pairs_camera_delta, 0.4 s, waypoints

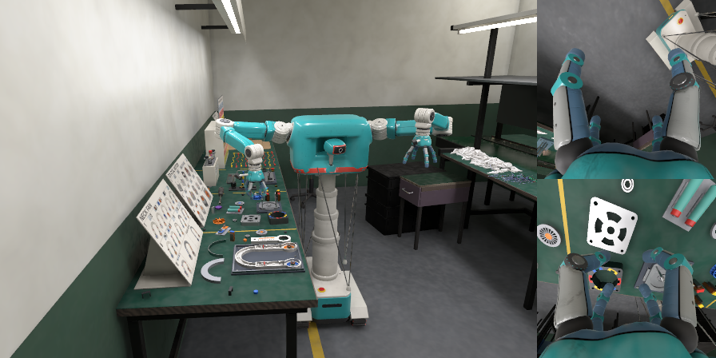R -61 76 1761, 3 95 30, 48 -28 83, 61, tips 0 -37 123, 37 0 123, 0 37 123, -37 0 123. L 715 -84 1721, 2 95 30, -100 3 -3, 126, tips 0 73 123, 73 0 123, 0 -73 123, -73 0 123. Base. Camera 1516, -2 -96 -30

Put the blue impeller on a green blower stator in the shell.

R: position x=+0 y=+0 z=+1 grip=-1 thumb thumb_x=+0 thumb_y=+0 thumb_z=+0 index index_x=+0 index_y=+0 index_z=+0 middle middle_x=+0 middle_y=+0 middle_z=+0 ring ring_x=+0 ring_y=+0 ring_z=+0 | L: position x=+0 y=+0 z=+1 thumb thumb_x=+0 thumb_y=+0 thumb_z=+0 | base forward=-121 left=+0 turn_left=+0.1
